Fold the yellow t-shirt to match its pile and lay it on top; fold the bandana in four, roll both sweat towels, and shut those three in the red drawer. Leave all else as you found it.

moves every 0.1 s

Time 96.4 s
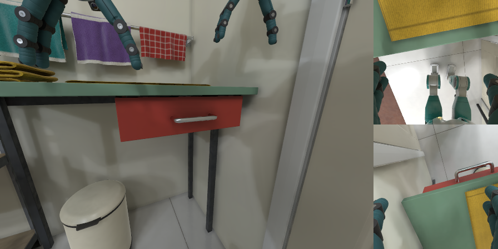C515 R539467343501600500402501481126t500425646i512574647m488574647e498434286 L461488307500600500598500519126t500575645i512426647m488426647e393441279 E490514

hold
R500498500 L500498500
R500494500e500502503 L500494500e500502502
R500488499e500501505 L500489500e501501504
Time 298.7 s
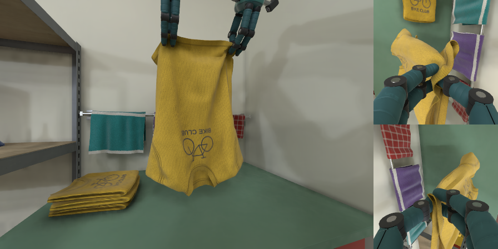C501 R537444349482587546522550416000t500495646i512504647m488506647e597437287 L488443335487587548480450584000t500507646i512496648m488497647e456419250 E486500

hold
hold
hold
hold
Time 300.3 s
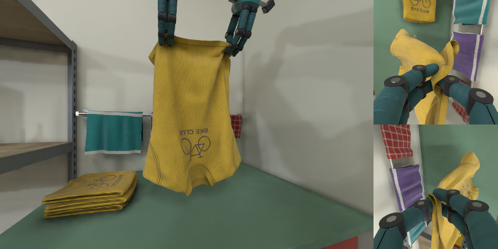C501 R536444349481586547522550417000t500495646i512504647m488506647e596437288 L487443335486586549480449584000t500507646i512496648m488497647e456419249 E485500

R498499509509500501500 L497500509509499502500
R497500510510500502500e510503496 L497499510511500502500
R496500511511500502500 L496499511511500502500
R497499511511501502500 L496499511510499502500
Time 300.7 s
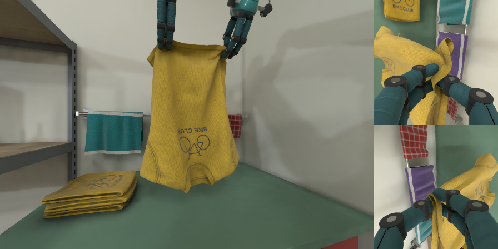C501 R535443355479577560521564426000t500495645i512504647m488506647e600438287 L485443340483577561481436575000t500507646i512496648m488497647e452417247 E485500

R497500511510501502500 L497500511510499502500
R497499511510500502500 L497500511510500502500
R497500511511500502500 L497500511510500502500e497495494
R496500510511500503500 L496499511511499503500
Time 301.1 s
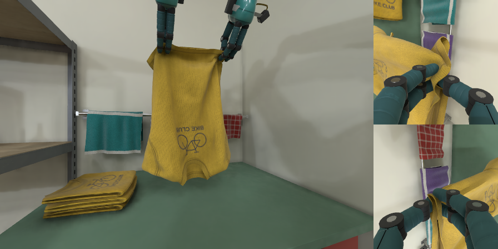C501 R533443360478566572518575436000t500495645i512504647m488506647e603441287 L483443345480566572483425564000t500507646i512496648m488497647e450415246 E485500

R496499510510500503500 L497499510511499503500
R497499511510500502500 L497500510510500502500
R497500511511501502500 L497500511510500502500
R497500511511501502500 L497500512511499502500
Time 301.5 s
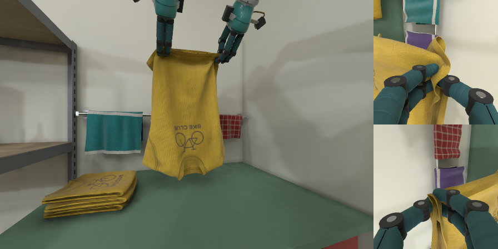C501 R532442365476553581514585449000t500495645i512504647m488506647e605443287 L482442350477554581486416552000t500507646i512496648m488497647e450414244 E485500

R497500510509500502500 L498500510510500502500
R498500506506500501500 L499500506506500501500
hold
hold
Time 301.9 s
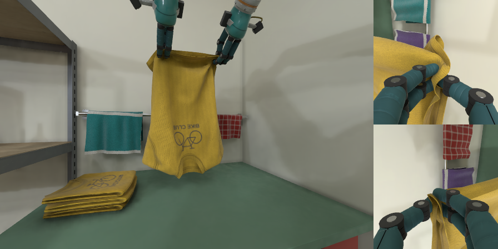C501 R531442367476547585513588455000t500495645i512504647m488506647e606445287 L481442353476547585487412545000t500507646i512496648m488497647e451414244 E485500

hold
hold
hold
hold
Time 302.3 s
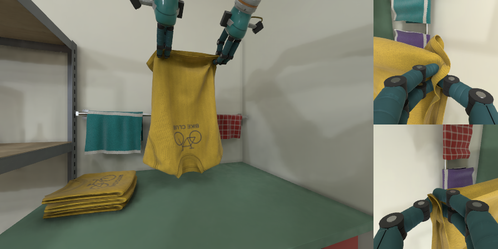C501 R531442367476547585513588455000t500495645i512504647m488506647e606445287 L481442353476547585487412545000t500507646i512496648m488497647e451414244 E485500

hold
R500499500e498511507
Re495520513
Re494523514
